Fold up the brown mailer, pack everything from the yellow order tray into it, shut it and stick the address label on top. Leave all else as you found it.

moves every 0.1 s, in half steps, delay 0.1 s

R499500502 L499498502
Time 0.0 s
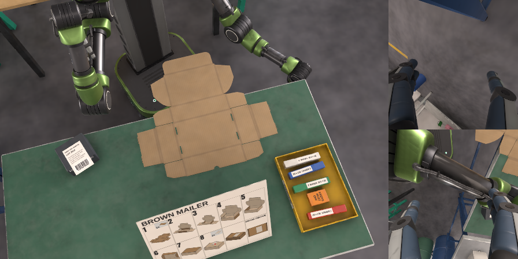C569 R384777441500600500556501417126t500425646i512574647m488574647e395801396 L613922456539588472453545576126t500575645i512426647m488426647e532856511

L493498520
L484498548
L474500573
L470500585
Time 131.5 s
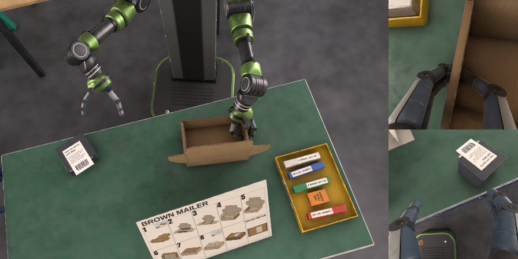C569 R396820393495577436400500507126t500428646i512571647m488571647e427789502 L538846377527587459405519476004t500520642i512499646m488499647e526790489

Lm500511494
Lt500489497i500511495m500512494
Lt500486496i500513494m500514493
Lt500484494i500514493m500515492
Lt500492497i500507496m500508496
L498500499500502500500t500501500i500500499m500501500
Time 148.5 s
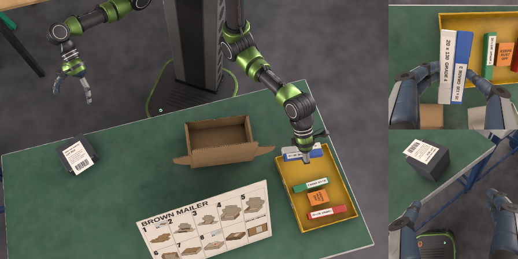C569 R367820411477577440406499535126t500428646i512571647m488571647e427789506 L582828357518598494509493401044t500530645i512469646m488469646e524790446

L442470566491548488500
L441472561492550487500
L439474557494550488500
L437476553496550489500
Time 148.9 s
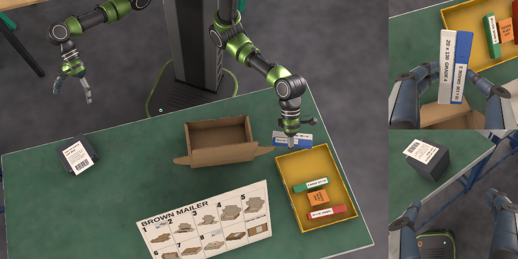C569 R367820411477577440406499535126t500428646i512571647m488571647e427789506 L572824367522596484481488403044t500530645i512469646m488469646e515790459

L434478548498550489500
L431480541500550490500
L431482535503550490500
L430486529504550491500
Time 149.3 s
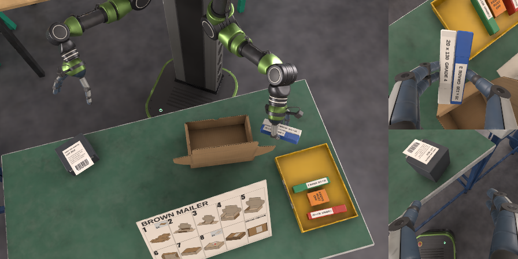C569 R366820411477577440406499535126t500428646i512571647m488571647e427789506 L560820374523594476450490414044t500530645i512469646m488469646e506789471

L429488524506550492500
L425492519509550494500
L424492510511550496500
L422496506513550500500
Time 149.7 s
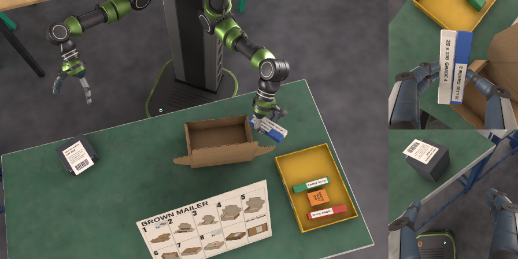C569 R366820411477577440406499535126t500428646i512571647m488571647e427789506 L548819377520595474428496431044t500530645i512469646m488469646e505788475

L422498501513550500500
L421500495514548501500
L420502489516548502500
L421504482516548505500
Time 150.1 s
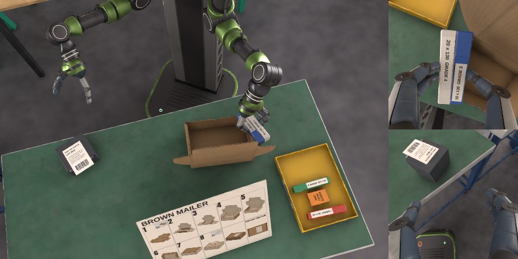C569 R366820411477577440406499535126t500428646i512571647m488571647e427789506 L535820377513596477412501453044t500530645i512469646m488469646e509788474

L419506478515548507500
L418510473517548508500
L419510471515546507500
L441506478511534506500
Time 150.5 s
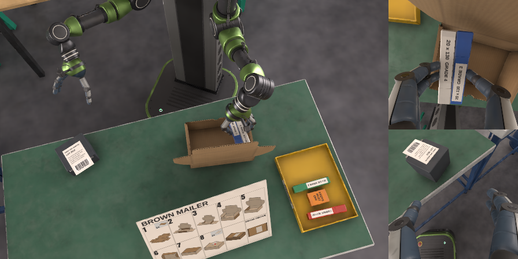C569 R366820411477577440406499535126t500428646i512571647m488571647e427789506 L521822373505599484402501479044t500530645i512469646m488469646e515790466

hold
hold
hold
hold
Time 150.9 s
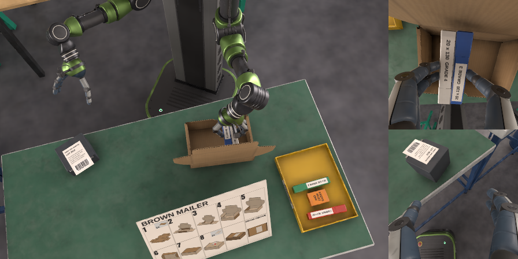C569 R366820411477577440406499535126t500428646i512571647m488571647e427789506 L517823371502599486401500487044t500530645i512469646m488469646e516790463

hold
L499496502
hold
hold
hold
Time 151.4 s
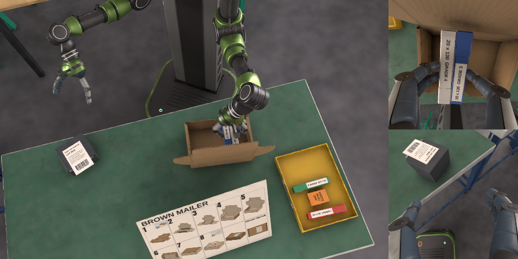C569 R366820411477577440406499535126t500428646i512571647m488571647e427789506 L517823371502599486401500487044t500530645i512469646m488469646e516790462

hold
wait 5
L500526503m500519494
L500556503
L500584503
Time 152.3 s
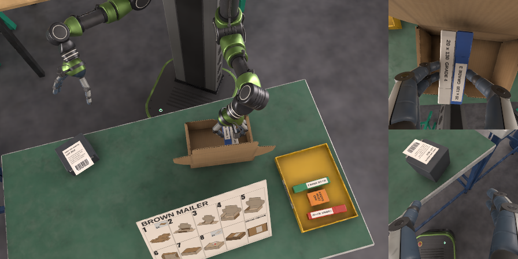C569 R366820411477577440406499535126t500428646i512571647m488571647e427789506 L517825371502599486401500487044t500531645i512469646m488469646e516790463

L500590503m500518495
L500582503
L500570503
L500554503
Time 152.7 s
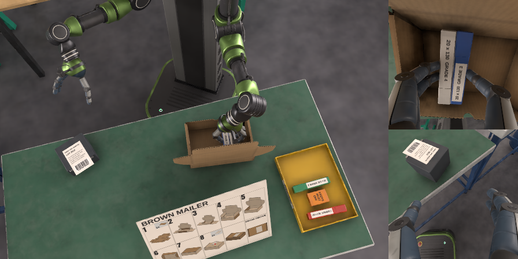C569 R366820411477577440406499535126t500428646i512571647m488571647e427789506 L517840371502599486401500487044t500531645i512469646m488469646e515790465

L500540503
L500522503
hold
hold
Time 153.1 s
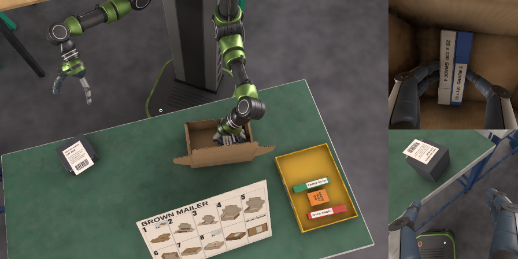C569 R366820411477577440406500535126t500428646i512571647m488571647e427789506 L517846371502599486401500487044t500530645i512469646m488469646e515790465

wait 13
L499498502t500487497i500512497m500511497
L499490502t500498500i500502500m500502500
L499462502t500501500i500499500m500499500
L500428500t500502500i500498500m500498500
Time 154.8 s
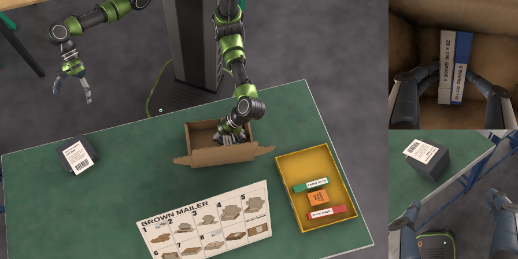C569 R366820411477577440406499535126t500428646i512571647m488571647e427789506 L517845371502599486401500487047t500532645i512468647m488468646e515790465

L502392501t500503500i500497500m500497500
L505376504t500505500i500496500m500497500
L530388510497500498500m500497500
L561410516491498496500t500503500
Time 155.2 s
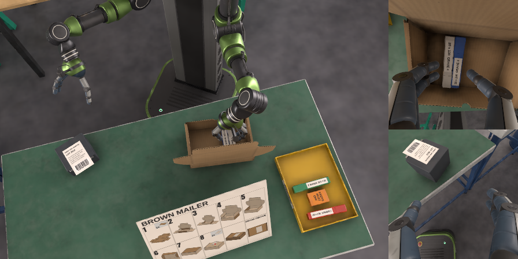C569 R366820411477577440406500535126t500428646i512571647m488571647e427789506 L518827371502599485401500487054t500536645i512465646m488465646e516790464

L597444521486496492500
L622466525480496490500
L637480521478496489500
L643488513477496487500
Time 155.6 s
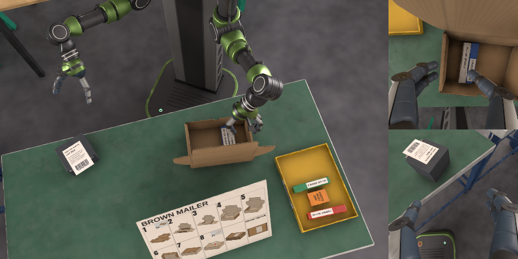C569 R366820411477577440406500535126t500428646i512571647m488571647e427789506 L536819374507597475401503485056t500537645i512464646m488464646e513790464

L646492500477494487500
L645498485478494489500
L643502468481492488500
L638506454484492491500
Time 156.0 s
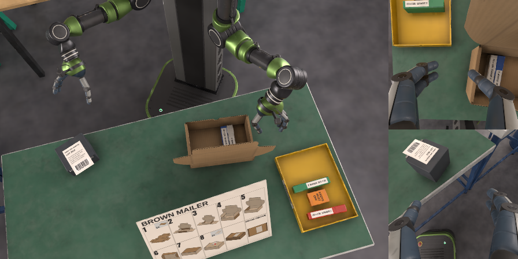C569 R366820411477577440406500535126t500428646i512571647m488571647e427789506 L559818372513592464402507481056t500537645i512464646m488464646e515791458

L630512438488492493500
L619514422491494496500
L607520406496494499500
L594522393499494502500
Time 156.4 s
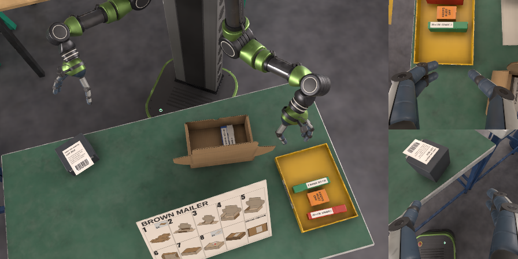C569 R367820411477577440406500535126t500428646i512571647m488571647e427789506 L579821360517590459403508477056t500537645i512464646m488464646e528790446

L580526382503494502500
L567528375505494504500
L555530371506494505500
L545532368508494506500
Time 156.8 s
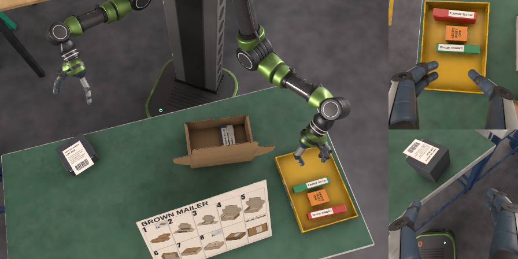C569 R367820411477577440406499535126t500428646i512571647m488571647e427789506 L591825343516591462403506475056t500537645i512464646m488464646e539785433

L536532364510494507500
L527532369511496506500
L514522405
hold
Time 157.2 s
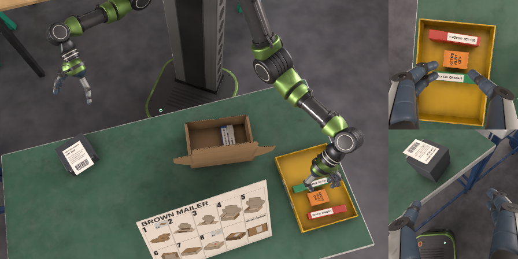C569 R367820411477577440406499535126t500428646i512571647m488571647e427789506 L598832319513594468404504472056t500537645i512464646m488464646e554770410

L498502486500498500500
hold
hold
hold
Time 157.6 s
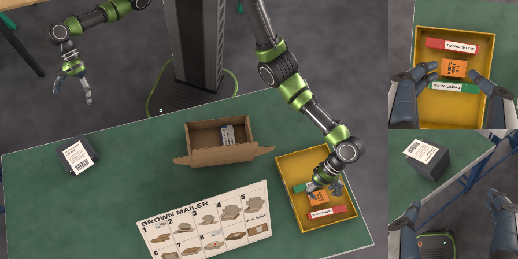C569 R367820411477577440406499535126t500428646i512571647m488571647e428789506 L597832317513594468404504472056t500537645i512464646m488464646e554769408

hold
L499526502t500504500i500496500m500496500
L499554502500502500500t500512500i500487500m500487500
L498568503i500488500
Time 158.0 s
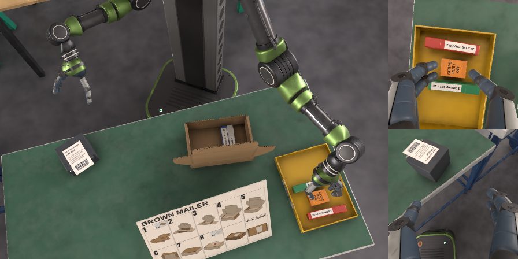C569 R367820411477577440406499535126t500428646i512571647m488571647e427789506 L597834317513594468404504471060t500539645i512462646m488462646e554769408

L498562503t500508500m500492500
L498548503
L498540503
L499524504
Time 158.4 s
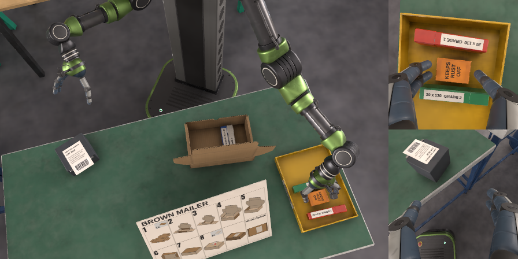C569 R367820411477577440406499535126t500428646i512571647m488571647e427789506 L597845317513594469404504472080t500549645i512452646m488452646e557765405

L500510503
hold
hold
L499498502
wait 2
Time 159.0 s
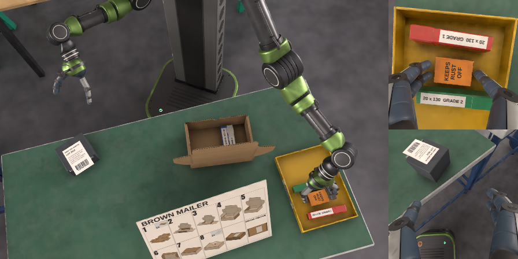C569 R367820411477577440406499535126t500428646i512571647m488571647e427789506 L597847317513594468404504472080t500549645i512452646m488452646e557764404

hold
Lt500495500i500505500m500505500
hold
Lt500495500i500505500m500505500
Lt500495500i500505500m500505500
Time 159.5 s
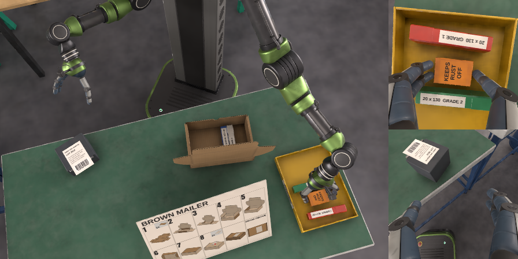C569 R367820411477577440406499535126t500428646i512571647m488571647e427789506 L597847317513594468404504472072t500545645i512456646m488456646e557764404

Lt500495500i500505500m500505500
Lt500495500i500505500m500505500
Li500503500m500503500
Lt500486498i500510499m500510499
Lt500477496i500517498m500517498
Lt500475494i500520497m500520497
Lt500475495i500522497m500522497
hold
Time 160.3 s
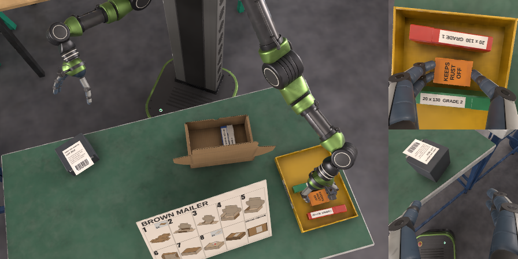C569 R367820411477577440406499535126t500428646i512571647m488571647e427789506 L597847317513594468404504472063t500539645i512459646m488459646e557764404

L498494503t500476495
L498472503
L499446504
L506416512498500499500
L515402527496502499500
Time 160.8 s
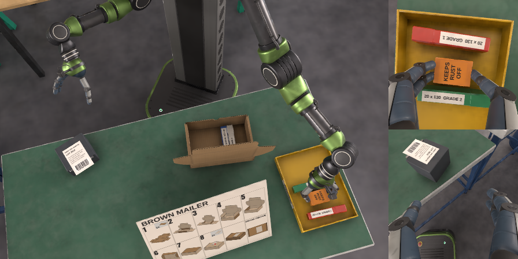C569 R367820411477577440406499535126t500428646i512571647m488571647e427789506 L597844317513594468404504472063t500540645i512459647m488459647e556766406

L531408559492502497500
L545424590488504496500
L551438614486504492500
L547444626483504492500
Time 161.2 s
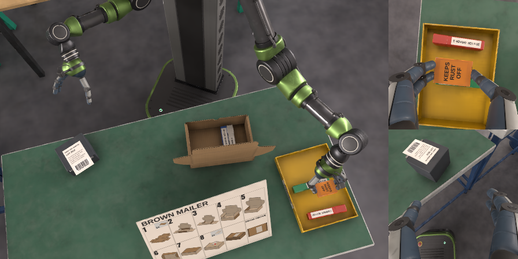C569 R367820411477577440406499535126t500428646i512571647m488571647e427789506 L603828326514592464404504473063t500540645i512460647m488459647e553775417

L528446632483504489500
L507448633484506491500
L472454629486506492500
L442460619488506493500
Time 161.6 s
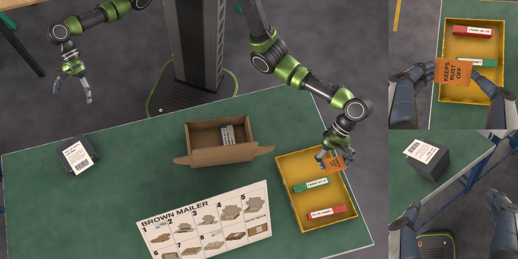C569 R367819411477577440406499535126t500428646i512571647m488571647e427789506 L607820345518588456403507475063t500540645i512460647m488459647e549781429

L411470603492506497500
L390478585497506498500
L375488565
L366494551504504501500
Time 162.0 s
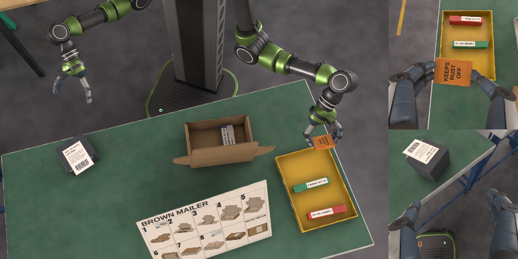C569 R367820411477577440406499535126t500428646i512571647m488571647e427789506 L593814363519585451403509478063t500540645i512460647m488459647e531789446

L360500539506504502500
L357504529508504503500
L357508522506504505500
L357508517506504505500
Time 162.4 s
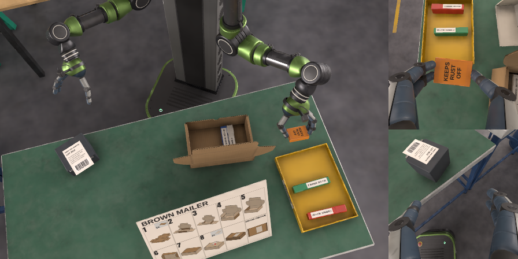C569 R366820411477577440406499535126t500428646i512571647m488571647e427789506 L573814369518586453403509480063t500540645i512460647m488459647e519791454

L358510512508504506500
L357512507509504504500
L356514504508504506500
L357516499508504506500
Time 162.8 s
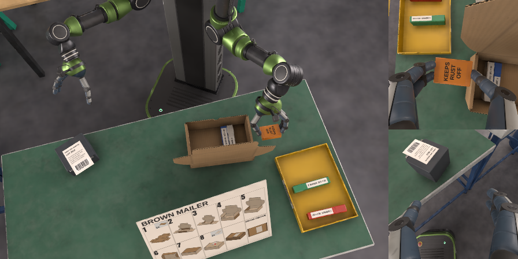C569 R366820411477577440406499535126t500428646i512571647m488571647e427789506 L550816371515589457402508482063t500540645i512460647m488459647e510790465

L358516498508504506500
L360516496508504506500
L359518493508502506500
L358520492508502506500
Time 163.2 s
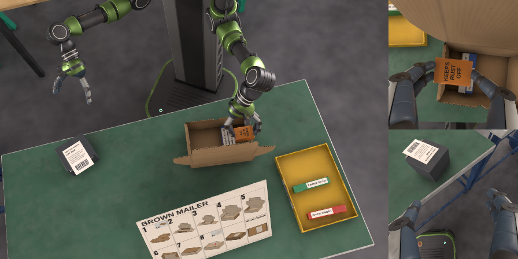C569 R366820411477577440406499535126t500428646i512571647m488571647e427789506 L526819371513591461402507484063t500540645i512460647m488459647e511788475

L357520489508502506500
L364518490508504506500
L402512490
L445508496
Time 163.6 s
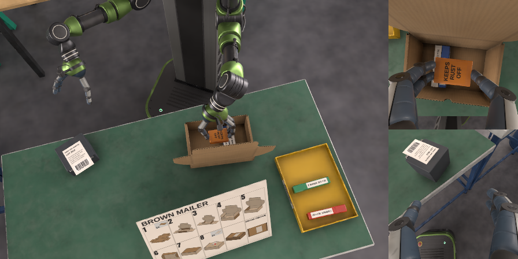C569 R366820411477577440406499535126t500428646i512571647m488571647e427789506 L503822369510593465401505485063t500540645i512460647m488459647e518789475

hold
hold
hold
L502498501499500502500
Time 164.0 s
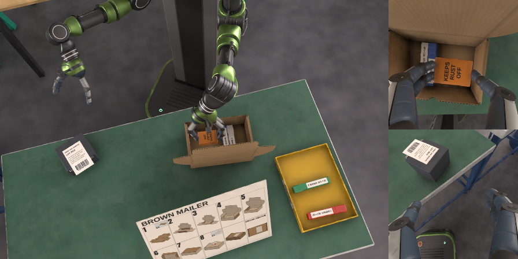C569 R366820411477577440406500535126t500428646i512571647m488571647e427789506 L496823369509594467401504486063t500540645i512460647m488459647e520789473

L502516501
L502544501
L502574501
L502590501
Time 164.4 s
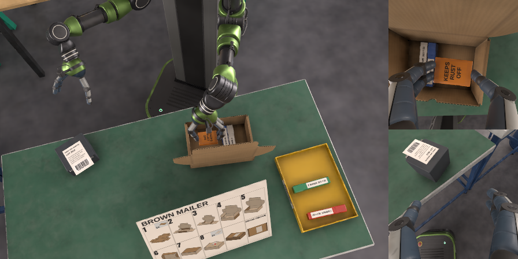C569 R366820411477577440406500535126t500428646i512571647m488571647e427789506 L496827369508594466401504486063t500540645i512460647m488459647e520789474

L502590501
L500582503
L500566503
L500552503
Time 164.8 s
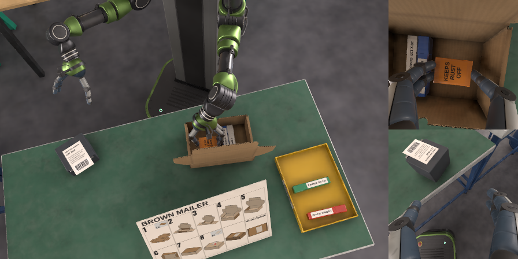C569 R366820411477577440406500535126t500428646i512571647m488571647e427789506 L496840368508594466401504486063t500540645i512460647m488459647e520788475

L502534501
hold
hold
L500506503
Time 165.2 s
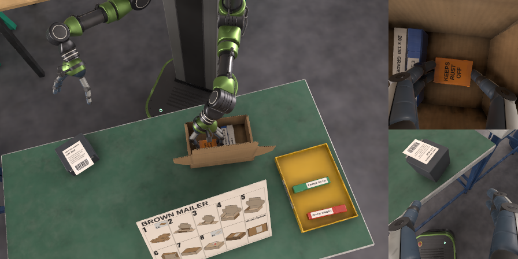C569 R366820411477577440406500535126t500428646i512571647m488571647e427789506 L496847368508594466401503486063t500540645i512460647m488460647e520788475

hold
hold
hold
hold
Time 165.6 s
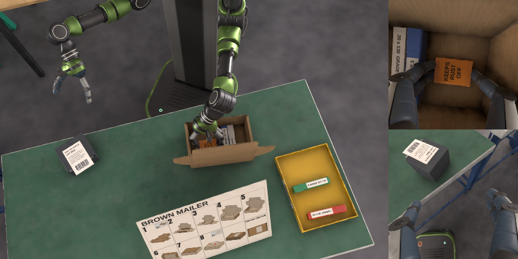C569 R366820411477577440406500535126t500428646i512571647m488571647e427789506 L496847369508594466401503486063t500540645i512460647m488460647e520788475

L502498501t500478496i500519497m500519497
L502490501t500490499i500509499m500509499
L502462501t500501500i500499500m500499500
L500428500t500501500i500498500m500498500
L499392502t500502500i500497500m500497500
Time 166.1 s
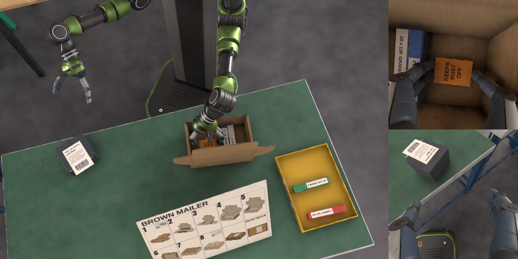C569 R366820411477577440406500535126t500428646i512571647m488571647e427789506 L497843368508594466401504486067t500542645i512458647m488458647e520788475

L505374504t500503500i500497500m500497500
L528376506500492500500t500506500i500495500m500495500
L557392511502484501500i500497500m500497500
L591414516502476501500t500503500m500499500
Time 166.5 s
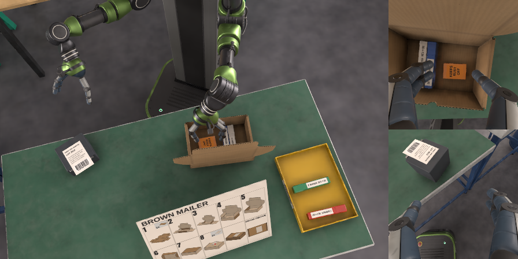C569 R366820411477577440406500535126t500428646i512571647m488571647e427789506 L499825369509594466401503484075t500546645i512454647m488454647e519789475

L614428519502470501500
L628438520502466501500
L635442517502462501500
L636446513502460501500
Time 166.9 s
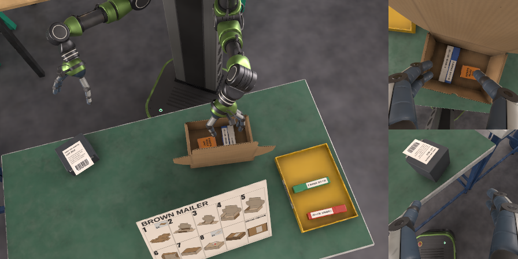C569 R366820411477577440406500535126t500428646i512571647m488571647e427789506 L516813372512594468405502468077t500548645i512453647m488453647e515788476

L640450508502456501500
L640454501502454501500
L642458498502452501500
L640466491502450501500
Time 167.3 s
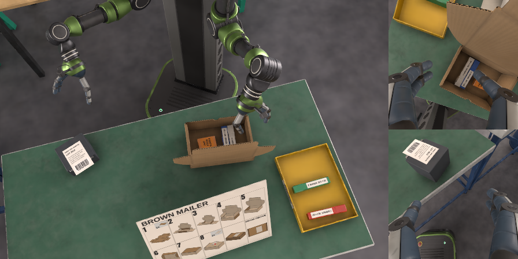C569 R366820411477577440406500535126t500428646i512571647m488571647e427789506 L542804373518595473417500444077t500548645i512453647m488453647e512790466

L635474485500448503500
L628482477500448503500
L619490470500448503500
L608498464502448501500
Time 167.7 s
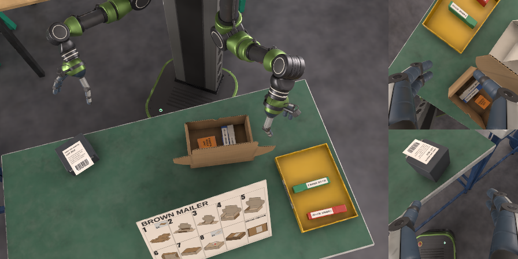C569 R366820411477577440406500535126t500428646i512571647m488571647e427789506 L561801370522595479434499425077t500548645i512453647m488453647e516791458

L600508458502448501500
L590518451502448501500
L582528442500448503500
L571538433499448502500
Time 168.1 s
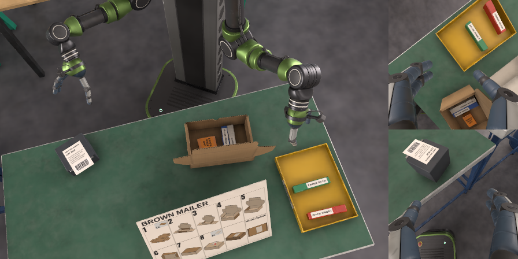C569 R366820411477577440406499535126t500428646i512571647m488571647e427789506 L579803362526596489462499408077t500548645i512453647m488453647e525790445

L563546427499448502500
L552556422499450502500
L545566414500450503500
L534576405500450503500
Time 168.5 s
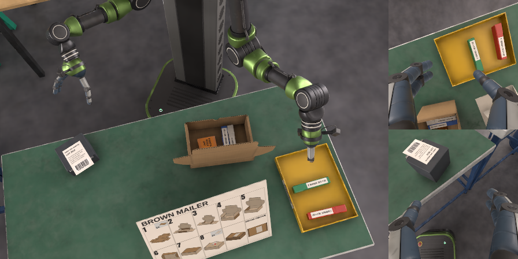C569 R367820411477577440406499535126t500428646i512571647m488571647e427789506 L588810352526597496487499401077t500548645i512453647m488453647e529788439

L526584399499450502500
L514592395499450502500
L506590399499454502500
L500566427498468499500
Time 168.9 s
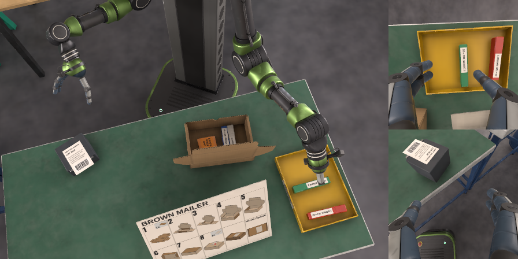C569 R367820411477577440406499535126t500428646i512571647m488571647e427789506 L592824335524597504516500401077t500548645i512453647m488453647e534785427

L497536460
hold
hold
hold
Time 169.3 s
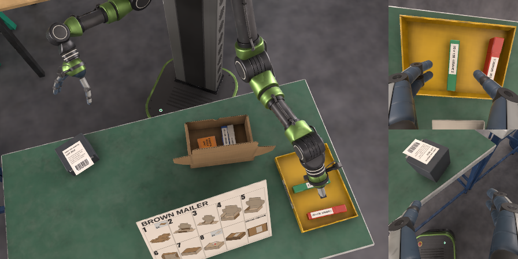C569 R367820411477577440406499535126t500428646i512571647m488571647e428789506 L592831328524597506526500403077t500548645i512453647m488453647e536781419

L497498500
L497514500500500500500t500491501i500508500m500508500
L497542500500498500500t500487501i500512500m500512500
L498562503t500488500i500512500m500512500
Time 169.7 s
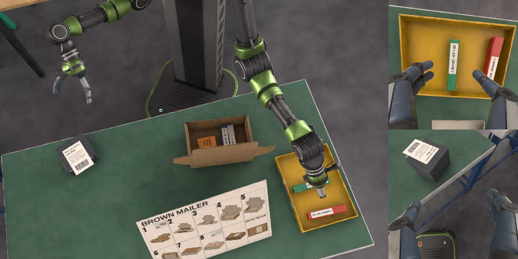C569 R367820411477577440406499535126t500428646i512571647m488571647e427789506 L592832328524597506526500403069t500543646i512457647m488457647e536781419

L498566503500498500500t500488500i500512500m500512500
L498556503t500499500i500501500m500501500
L499546502t500492498i500505499m500505499
L499532502t500496500i500504500m500504500
